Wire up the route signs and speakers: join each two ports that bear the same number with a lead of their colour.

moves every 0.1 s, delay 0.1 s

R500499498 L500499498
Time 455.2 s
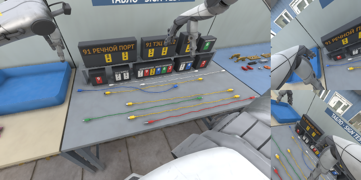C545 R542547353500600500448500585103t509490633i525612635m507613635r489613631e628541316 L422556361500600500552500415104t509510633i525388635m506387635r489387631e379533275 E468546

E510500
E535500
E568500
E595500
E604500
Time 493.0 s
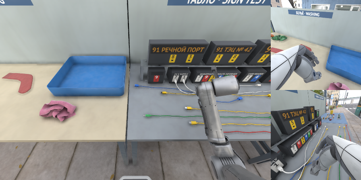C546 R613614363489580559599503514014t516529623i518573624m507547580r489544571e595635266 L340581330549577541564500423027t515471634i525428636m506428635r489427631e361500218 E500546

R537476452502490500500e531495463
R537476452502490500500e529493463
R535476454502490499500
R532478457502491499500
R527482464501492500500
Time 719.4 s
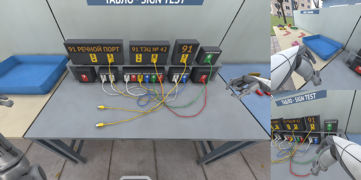C546 R617601343436576502503500600015t516529622i518573624m507547580r489543571e657557229 L359596328528577558590500457015t516472622i518427624m507453580r489456571e401635259 E500546

B500562501
B500565501
B500569500
B500571500
B500573500
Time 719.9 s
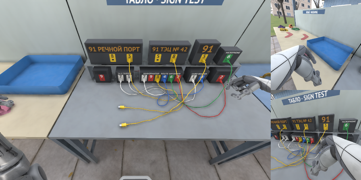C546 R617601343436576502503500600015t516529622i518573624m507547580r489543571e658557229 L360596328528577558590500457015t516472622i518427624m507453580r489456571e402635259 E500546

B500574500
B500575500
B500575501
B500575501
B500574500
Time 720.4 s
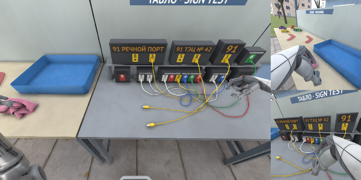C546 R618601343436576502503500600015t516529622i518573624m507547580r489543571e659557229 L360596328528577558590500457015t516472622i518427624m507453580r489456571e402635259 E500546

B501573500
B501571500
B500569500
B500565500
B500562500
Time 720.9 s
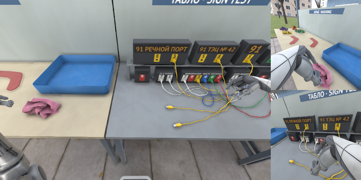C546 R618601343436577502503500600015t516529622i518573624m507547580r489543571e659557229 L360596328528577558590500457015t516472622i518427624m507453580r489456571e402635258 E500546

B500558500
B500554500
B500550501
B500545501
B500539500
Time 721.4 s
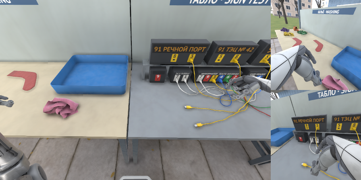C546 R618600343436577502503500600015t516529622i518573624m507547580r489543571e658557229 L360596328528577558590500457015t516472622i518427624m507453580r489456571e401635259 E500546

B500533500
B500527500
B500521500
B500515500
B500509500
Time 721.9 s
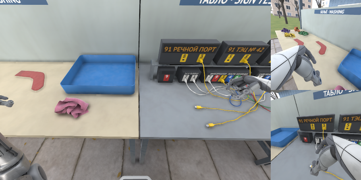C546 R618600343436577502503500600015t516529622i518573624m507547580r489543571e656557229 L360596328528577558590500457015t516472622i518427624m507453580r489456571e400635259 E500546

hold
hold
hold
hold
hold
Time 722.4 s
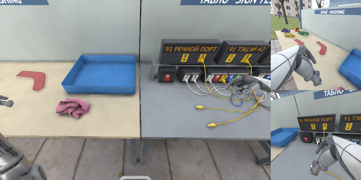C546 R618601343436576502503500600015t516529622i518573624m507547580r489543571e654557229 L360596328528577558590500457015t516472622i518427624m507453580r489456571e398635259 E500546

hold
hold
hold
R500508495500499500500
R500518490500497500500
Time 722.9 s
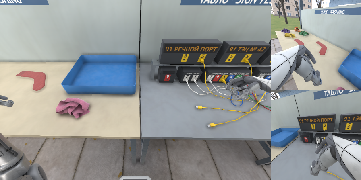C546 R618601343436577502502500600015t516529622i518573624m507547580r489543571e655557229 L360596328528577558590500457015t516472622i518427624m507453580r489456571e398635259 E500546

R500532484500494500500
R500542479500492500500
R499550476500491500500
R499553475500491500500e493532493
R500552477500493500500
